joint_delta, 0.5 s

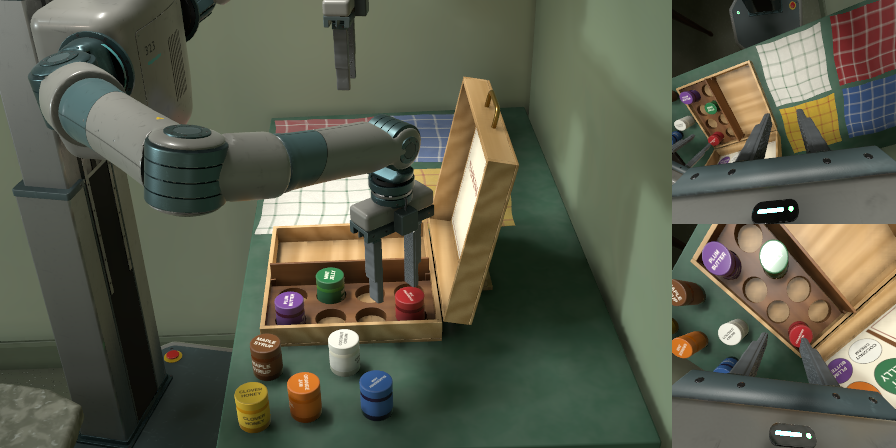R joints 98 46 -108 104 -87 77 -81, 600 -269 904, 0 0 -100, 67 74 0, 60. L joints 122 30 -100 123 117 -81 91, 448 89 1108, 0 -1 -100, -5 100 -1, 47. Torso joints 690. Base. Camera 829 -1424 1751, -23 82 -52, 97 23 -5

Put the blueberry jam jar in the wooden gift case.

R519595488466512513369503 L502500502497503497498500 T497 B500500500
